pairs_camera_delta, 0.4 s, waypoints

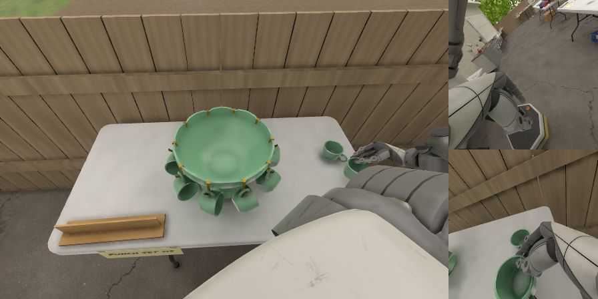R 504 39 783, -80 41 43, 10 -61 78, 0, tips 17 41 133, 25 55 134, 6 57 135, -11 45 61. L -501 175 340, 0 64 77, -28 -74 61, 21, tips 14 -25 134, 16 -76 135, 7 -47 80, -11 -43 71. Base. Head -38 50. Camera 727, 0 -64 -77

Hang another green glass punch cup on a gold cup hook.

R: position x=-39 y=-55 z=-2 rotation rx=-10.2 ry=+1.3 rz=-5.9 grip=+1 thumb thumb_x=+1 thumb_y=+15 thumb_z=-5 index index_x=-2 index_y=-5 index_z=-3 middle middle_x=-1 middle_y=-9 middle_z=-5 ring ring_x=+0 ring_y=+2 ring_z=-1 | L: position x=+0 y=+0 z=+0 grip=-1 thumb thumb_x=+0 thumb_y=+1 thumb_z=+0 index index_x=+0 index_y=+0 index_z=+0 middle middle_x=+0 middle_y=+0 middle_z=+0 ring ring_x=+0 ring_y=+0 ring_z=+0 | base forward=+0 left=+0 turn_left=+0.0
